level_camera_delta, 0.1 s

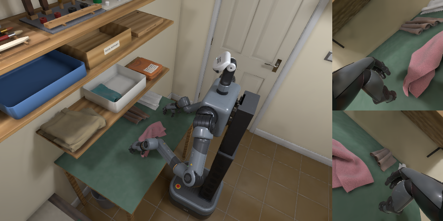R 106 1277 1225, -5 100 3, -90 -6 43, 48, tips 17 14 124, 27 79 125, 6 79 124, -15 79 121. L -112 1274 844, -2 100 2, 87 2 -49, 46, tips 17 -15 123, 26 -78 125, 6 -78 125, -15 -78 121. Base. Camera 1365, 5 71 70, 100 -7 0

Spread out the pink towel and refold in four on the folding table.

R487506470500507500500t500500500i500500500m500500500r500500500 L495496487501500501499t500500500i500500500m500500500r500500500 B500500500
